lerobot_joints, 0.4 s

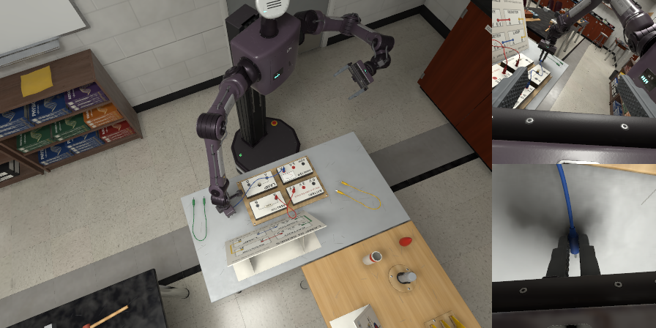R joints -52 123 -26 85 -4 27 -140, 318 -597 22, 2 7 -100, 98 -22 0, 11. L joints 32 59 -21 112 -61 55 -105, 403 102 391, -21 -97 -7, -89 16 43, 110. Torso joints 720. Base. Camera 753 -757 1437, -35 25 -90, 71 69 -8
{"right_j1.pos": -52.4, "right_j2.pos": 122.7, "right_j3.pos": -26.0, "right_j4.pos": 85.5, "right_j5.pos": -4.1, "right_j6.pos": 26.7, "right_j7.pos": -139.6, "right_grip.pos": 10, "left_j1.pos": 32.4, "left_j2.pos": 59.3, "left_j3.pos": -20.8, "left_j4.pos": 111.9, "left_j5.pos": -60.6, "left_j6.pos": 55.1, "left_j7.pos": -104.8, "left_grip.pos": 100, "t1.pos": 720.3, "forward.pos": 0.0, "left.pos": 0.0, "turn_left.pos": 0.0}

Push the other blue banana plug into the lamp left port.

{"right_j1.pos": -41.4, "right_j2.pos": 121.8, "right_j3.pos": -33.6, "right_j4.pos": 87.6, "right_j5.pos": -3.2, "right_j6.pos": 32.5, "right_j7.pos": -136.6, "right_grip.pos": 0, "left_j1.pos": 32.4, "left_j2.pos": 59.3, "left_j3.pos": -20.7, "left_j4.pos": 112.0, "left_j5.pos": -60.5, "left_j6.pos": 55.1, "left_j7.pos": -104.7, "left_grip.pos": 100, "t1.pos": 720.3, "forward.pos": 0.0, "left.pos": 0.0, "turn_left.pos": 0.0}
